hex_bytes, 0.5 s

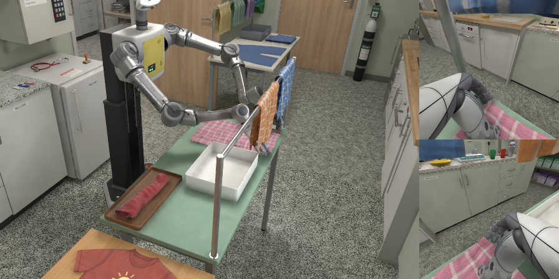R 320 986 1583, 46 84 29, 26 19 -95, 56, tips 13 15 134, 25 87 135, 7 87 135, -12 87 131. L 407 985 1785, 11 84 -54, -87 -18 -46, 55, tips 13 -15 134, 25 -86 136, 7 -87 135, -12 -87 132. Base. Camera 1847, 2 51 86, 100 -4 0

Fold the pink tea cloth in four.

81981D7D980080080075D8008008008008008008008008008008008008137EE7DD800800800779800800800800800800800800800800800800800800800
